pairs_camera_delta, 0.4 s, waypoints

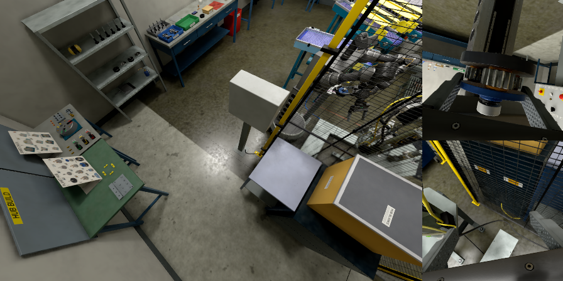R 1259 -183 1237, 9 94 34, -100 7 5, 110. L 1399 -527 1506, -74 -21 64, -51 80 -32, 87. Base. Camera 2245, -9 -43 -90

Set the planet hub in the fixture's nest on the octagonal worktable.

R: position x=+0 y=+0 z=+0 | L: position x=+27 y=+57 z=-29 rotation rx=-2.3 ry=-11.8 rz=-24.6 grip=-21 | base forward=+0 left=+0 turn_left=+0.0
